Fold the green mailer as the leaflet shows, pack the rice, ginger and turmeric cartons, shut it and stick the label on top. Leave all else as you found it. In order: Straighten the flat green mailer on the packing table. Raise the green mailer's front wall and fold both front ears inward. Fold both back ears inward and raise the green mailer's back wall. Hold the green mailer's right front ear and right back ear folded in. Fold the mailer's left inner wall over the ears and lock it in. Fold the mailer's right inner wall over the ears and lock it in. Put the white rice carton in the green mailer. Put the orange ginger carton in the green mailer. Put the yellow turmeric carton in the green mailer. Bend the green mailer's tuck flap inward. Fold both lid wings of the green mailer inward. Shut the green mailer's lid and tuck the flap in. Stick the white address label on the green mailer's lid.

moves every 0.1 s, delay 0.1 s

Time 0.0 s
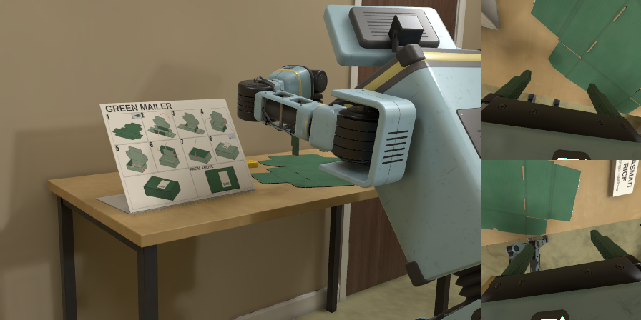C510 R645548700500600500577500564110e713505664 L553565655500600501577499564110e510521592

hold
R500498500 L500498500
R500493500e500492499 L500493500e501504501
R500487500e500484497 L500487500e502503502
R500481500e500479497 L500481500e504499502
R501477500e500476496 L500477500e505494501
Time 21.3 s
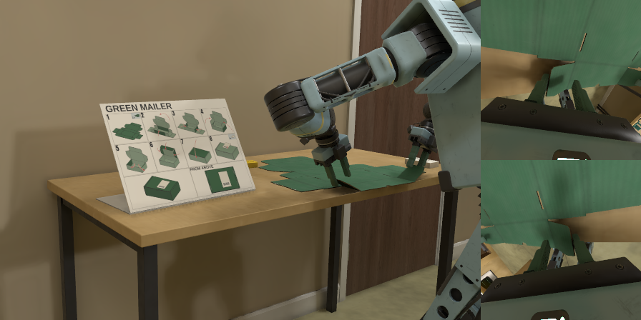C510 R643582690462589475573546550044e737511711 L578582645538589526573454550046e528522560

R472483481 L529483520500500499500
R468492480501500498500 L532492522498500502500
R468503480502500496500 L531503521498500504500e510512539
R471515480 L529516519e513514534
R476523483 L524523516
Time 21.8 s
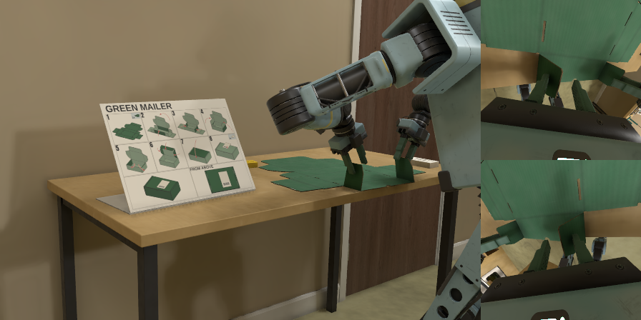C510 R628576680461588473573548549044e722513714 L593576656539588526573453549046e531527575

R484521489499500502500 L517521510501500498500
R492513494499500504500 L509513505502500497500
R497506498499500503500 L503507502502500498500
R500502500501500500500 L501502500502500501500
R506494503512500497500 L495494495503499512500
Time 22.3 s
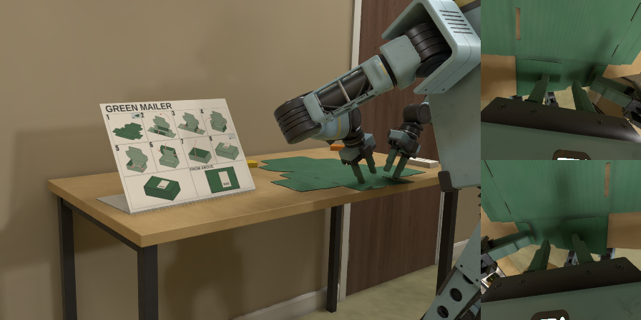C510 R620585674459587472572550549044e714520713 L600584661541587528572450549046e536533581

R512486506524501496500 L489486491505498524500
R515485509530503498500e490492504 L485485490509497529500
R516489511532505500497e489499501 L484490490512496529495
R516496512531506502500e489509497 L483497489514494528500
R516502514531507504488e490517494 L481502490515493528483
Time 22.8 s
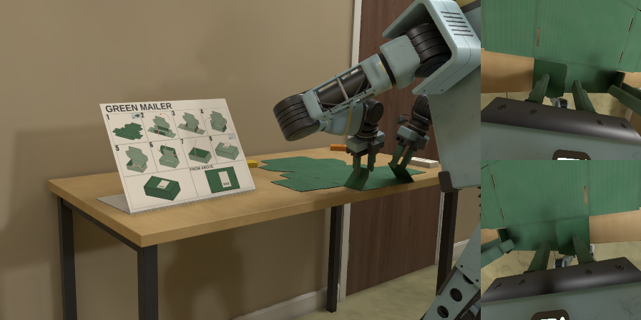C510 R626580678462592512575524561041e710518714 L595580656504592540584476548045e535531583

R516512517530508505500e491524491 L477512491516492527500
R514516520528508505472e493525489 L475516495516492524472
R509513514518505503500e495517492 L483513497510495515500
R503505505507502501500 L494505499504498506500
L500501501
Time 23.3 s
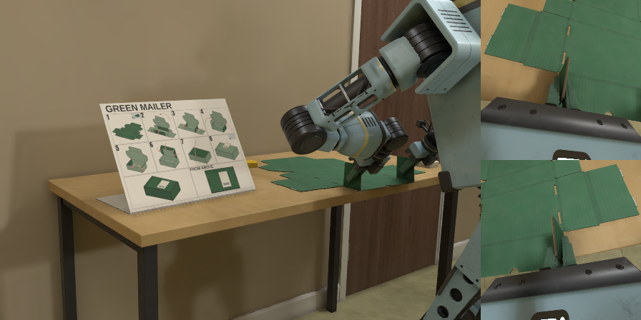C510 R634584687461571558583500556004e707527710 L584584652461571558583500556003e539539581

hold
hold
R498502501491499494500 L498501504491500494500
R496501504482499488500 L497500506482500488500
R496501506478499486500e504476510 L496499507478500485500e492482512
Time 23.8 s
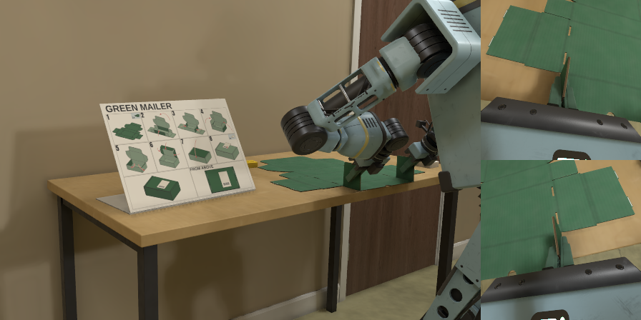C510 R634584687464574556583499555002e706527710 L584584652462574555583501556002e539538582

R496503506477499485500e501477509 L496500507477499485500e493482514
R496504506477499485500e499482507 L496501507477499485500e495486515
R497505507477499485500e496487506 L495502507477499484500e497489515
R497507507477499485500e493491504 L495503507477499484500
R497508507477500485500 L495504507477499485500
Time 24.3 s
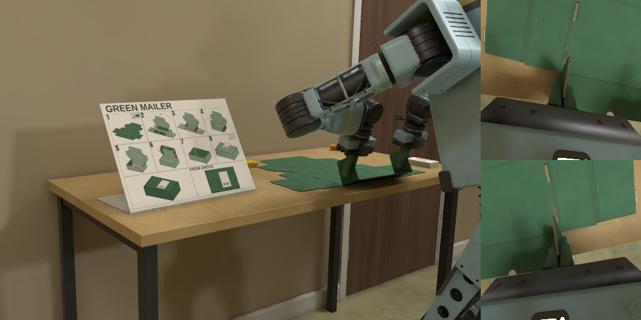C510 R632581690486597522583499556003e705515715 L582582655485597521583500556002e536529589

R497510507478500485500 L496505507477499485500
R497511507478500485500 L496506507477499485500
R498512507479500485500 L496508507478499485500
R498513506479500485500 L496509507478499486500
R499515506479500485500 L497510506478499486500
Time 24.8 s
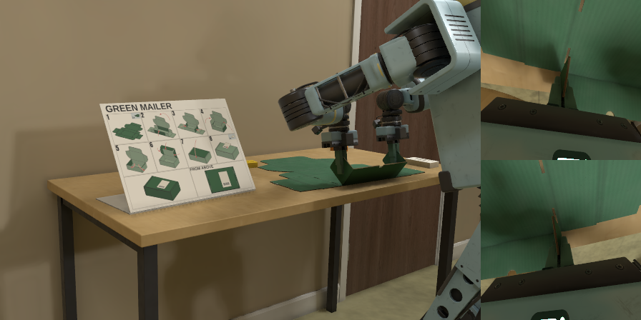C510 R629580693513597481583500556002e696513715 L579581659513597481583500556002e539527600

R499515505480500486500 L498511505478499486500e520498530
R500516504482500487500 L498511504480499487500e521493531
R500516504483500487528 L499511503481499488528e525493532
R502514501489500491500 L500510502487499492500e520497523
R503512499
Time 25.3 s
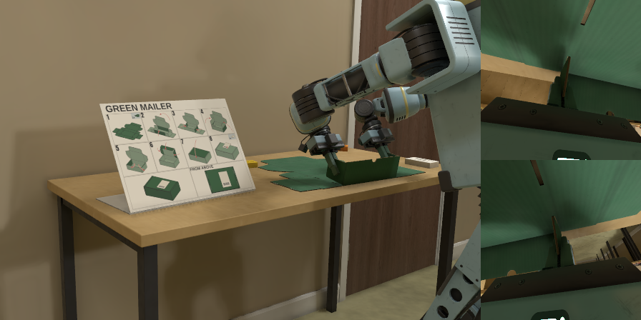C510 R627582697536576446582501557003e678519707 L577583662537576447583500556003e550524617

L500498502501500500500
L500498500
hold
hold
hold
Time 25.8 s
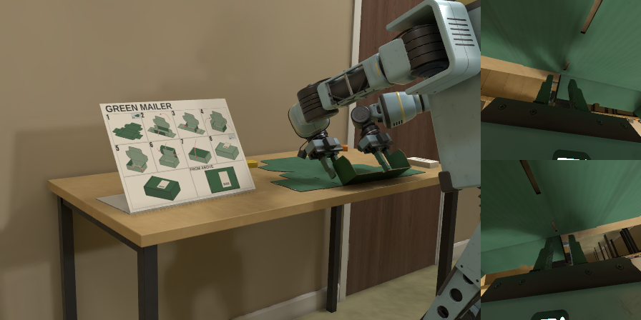C510 R627585696539573444582500557030e676520706 L577585662538573444583500556030e552524619

hold
hold
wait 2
R500502500 L501502500
hold
hold
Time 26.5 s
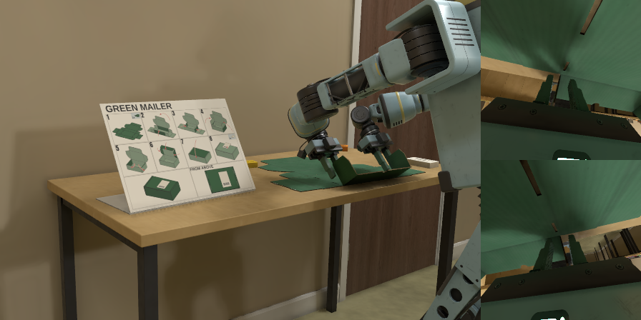C510 R627585696539573444582500557030e676520706 L577585662539573444583500556030e552524619

hold
R493498519507500506505 L485498514508500505505
R487495539515500512510 L469495527517500510510
R489495549519501515500 L459495529521499512500
R495500550519501515506e522483514 L456501524522499512506
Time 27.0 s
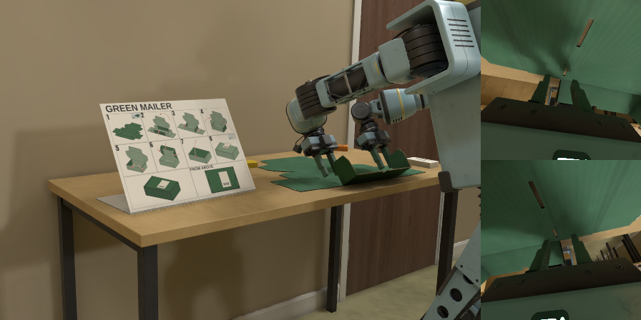C510 R624584704532582452583501556040e677517708 L571584668533582453583499556040e550521619

R495502550518501516500 L455503524522499511500
R492503550517501516500 L456504526521499510500e485491487
R490506550517501516500 L458506529521499509500
R488507547516500515500 L461508529520499508500
R489511533512500511500 L474512523514499507500
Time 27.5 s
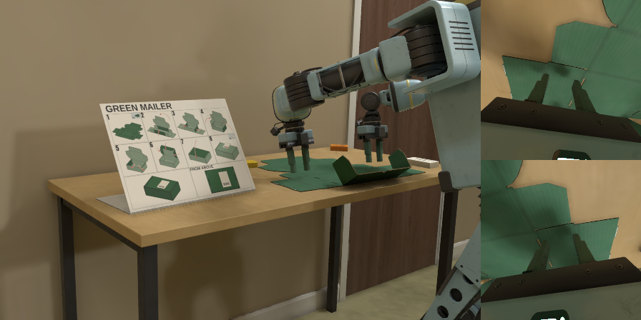C510 R620585732504598483583507555046e687512713 L547585682515598490582493557046e542516612

R491514517507500506500 L487514515508500505500
R495514506 L497514507504500503500
R498512502501500501500 L499513502
R500507499
R500505499 L501506500
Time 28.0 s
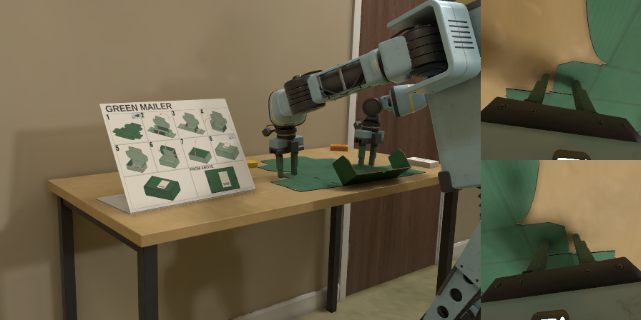C510 R616591741493600495582509556047e686515712 L539590689507600505582492556046e543518611

hold
hold
R497504497 L504504502
R493503495 L508503504
R489503492 L511503507
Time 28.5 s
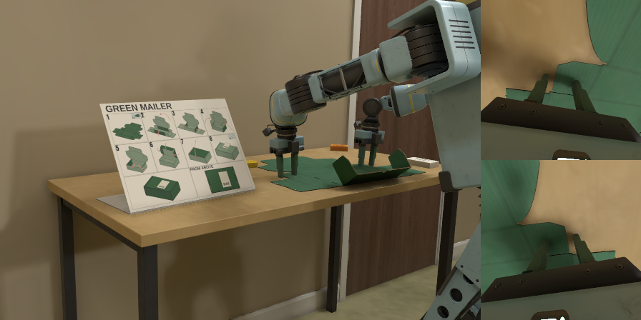C510 R616591741493600496582508556047e686515712 L539591689505600504582493557047e543518612

R487503491 L514503508
R491503493 L510503506
hold
L507502503501501497500
hold
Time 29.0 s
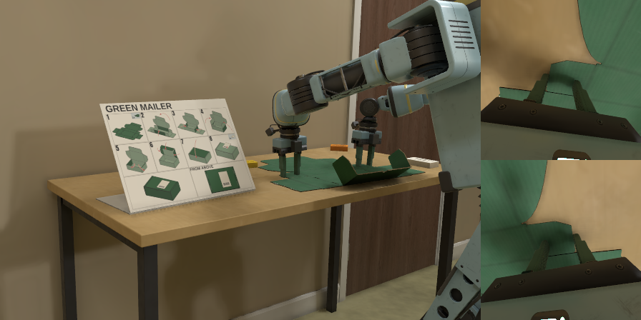C510 R614591740494600496583507556048e684515711 L542591691505600504582494557048e544519614

R495501495 L507501503
R495492495498499503500 L507492503502501497500
R494482495e506490504 L507482503502501496500
R492475493497499505500e505487505 L509475505503500495500
R490477491496500505500e505490504 L511477506503500494500
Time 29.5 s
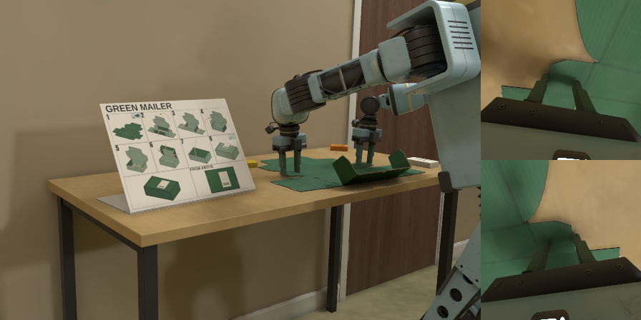C510 R613587740493600496582508556048e685513712 L542587691507600505582492556048e543517612

R489482490496500505500e503494503 L513481507503500494500
R490485491496500505500 L512485506503501494500
R498489497496499505500 L504489501503501494500
R509498504496499505500 L493497494503500495500
R515514509496500505500 L486513490503500495500e492505486
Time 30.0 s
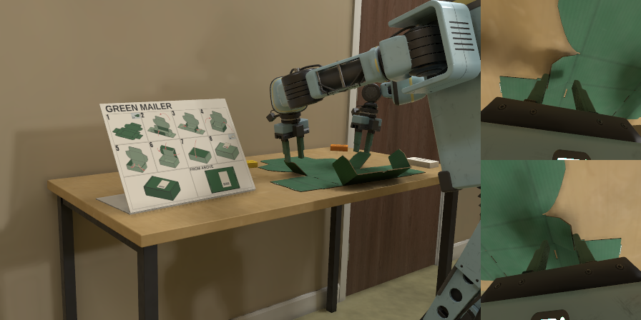C510 R610577737485598491581517556046e688509714 L545577693514598510581482555046e540514611

R515527509496500504500 L486527490503500495500
R508531505497500503500 L492532494502500496500
R500523501 L499524500
R498512499500500501500 L502513501501500499500
hold
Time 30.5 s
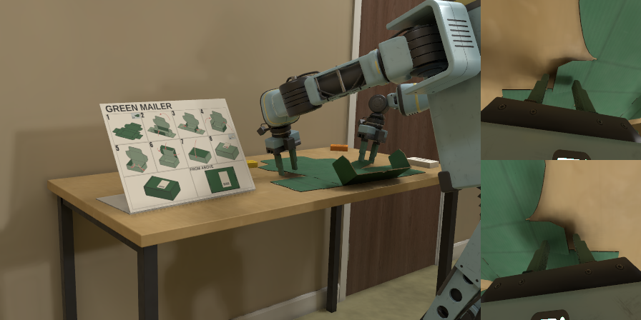C510 R615588741479597486580525554046e692516713 L540588689521597514580475554046e540520607

R500501500
hold
R499501499 L501501500
R494500497498500502500 L505501504501500498500
R489499494497500504500 L510499508502500496500
R490496494496500506500 L510496508504500494500
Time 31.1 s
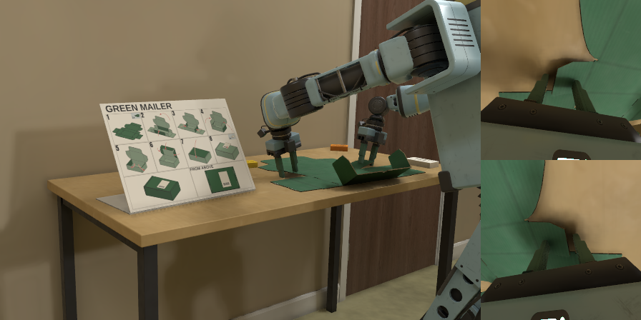C510 R615589740478596485580527554047e692517713 L541589690522596515580473554047e540520607

R495492497495500508500 L506493505505500492500
R496490497494500509500 L504490503506500491500
R496489496494500509500 L505488503507501490500
R490484493493500510500 L510483507507500490500
R483479489494500509500 L516478511506500491500
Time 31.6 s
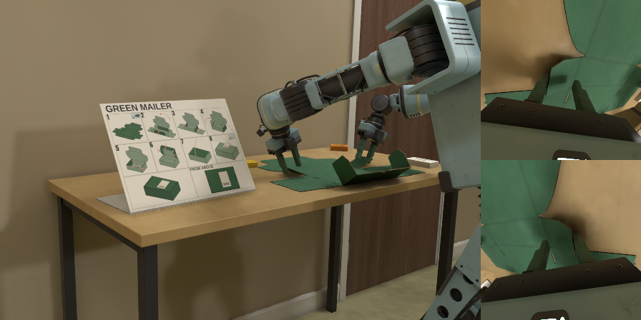C510 R611585738465591477575542551047e695518713 L544585692535591524575458551046e539522605

R475479483e492494501 L525479516
R471484480e483491500 L530484519500500499500
R468492479501500498500 L532493522498500502500
R468503479502500497500 L532502522498500503500e516495524
R471516481 L529516519
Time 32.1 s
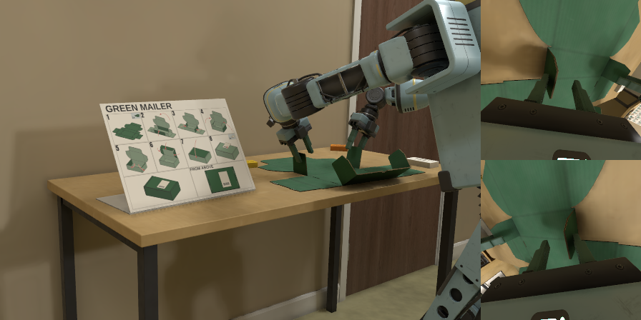C510 R599576730459587472572549549047e690516712 L556575701541587527572451549046e542520610

R476522485 L524523515500500501500
R484520490499500502500 L516521510501500499500
R491514494499500503500 L509513506502500497500
R497508498499500502500 L503507502
R500502500500500500500 L500502500500500500500
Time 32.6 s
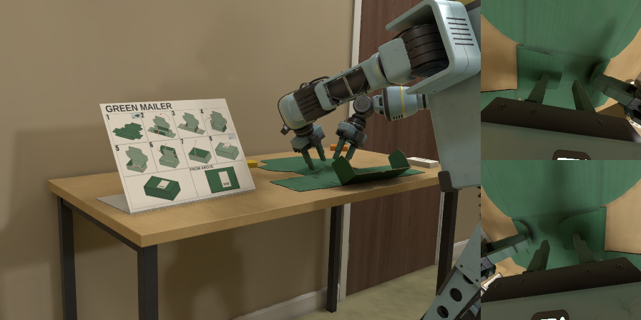C510 R588585722459587472572549549046e679520707 L567584708541587527572451549046e550523617

R505493504504500492500 L494494496494500507500
R512485509509500484497 L487485492488500515497
R519484513511500480500 L481484489486500518500
R524493516510500478485 L477492485485501518484
R527502521510499478500e481484497 L472502483484501517500
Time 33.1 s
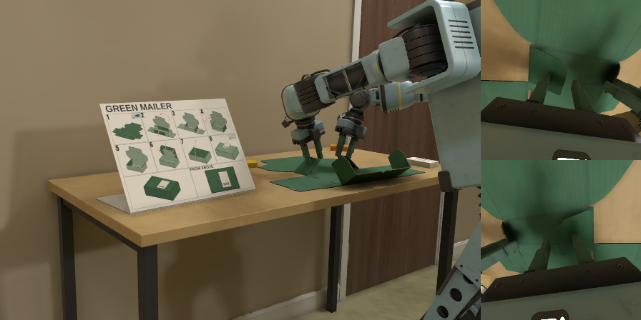C510 R592580725477595482579530553043e676514708 L563580705525596515579471554043e550517621

R526506522510499480471e482489495 L471507484485501516500
R518506514506499487500e488495495 L481506489490501510500
R506501505 L493501496
hold
hold
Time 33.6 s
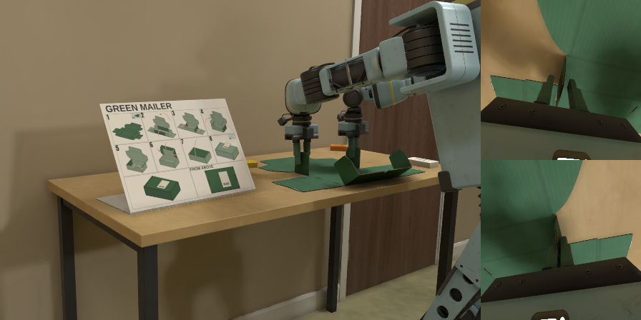C510 R602582733504600494582500557002e668509706 L552582699504600494583500556028e554513626

hold
hold
hold
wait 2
R501499500 L500499500
hold
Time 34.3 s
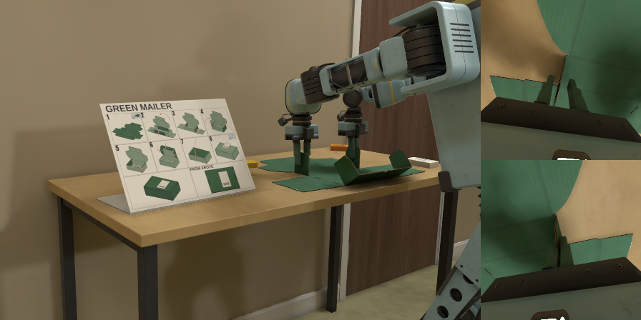C510 R602582733504600494582500557002e668509706 L552582699504600494583500556028e554513626

hold
hold
R500499497508501502500 L503497496497500499500
R501497494516501504500 L506494491495500497500
R503496492520500506500 L508493489494500496500
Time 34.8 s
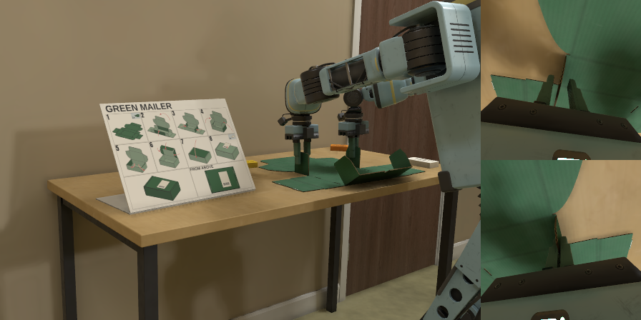C510 R602582733503600499583498556002e671508708 L553581698505600492583500556028e554512626

R503496490523501507500 L509494487492500495500
R503496489525502508500 L510496485491500494500
R503497488526502508500 L511498484491500494500
R503498489526503509500 L510501483491499494500
R504499489526503510500e498505498 L511504484491500494500
